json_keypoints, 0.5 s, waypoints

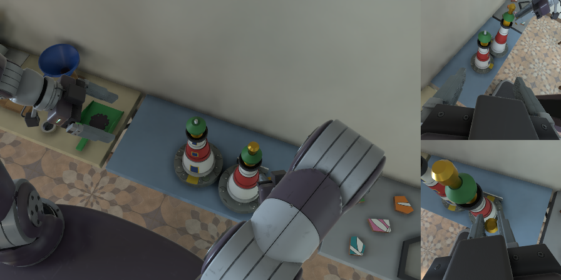R 400 -192 223, 53 32 -78, 52 -86 0, 26. L 341 184 364, 31 -66 -69, -90 -43 1, 91. Base. Camera 34 -185 1098, 42 17 -89, 39 -92 0
{"right": {"points": [336.5, -230.2, 317.3, 388.3, -172.2, 223.1, 411.9, -211.3, 223.1]}, "left": {"points": [303.8, 263.5, 445.9, 290.5, 160.5, 363.9, 391.2, 208.3, 363.3]}, "base": [0.0, 0.0, 0.000]}

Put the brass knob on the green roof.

{"right": {"points": [299.3, -133.0, 376.4, 363.4, -93.0, 281.7, 374.3, -123.9, 281.7]}, "left": {"points": [303.1, 264.1, 446.0, 290.0, 161.1, 364.0, 390.6, 209.0, 363.5]}, "base": [0.2, -0.2, 0.000]}
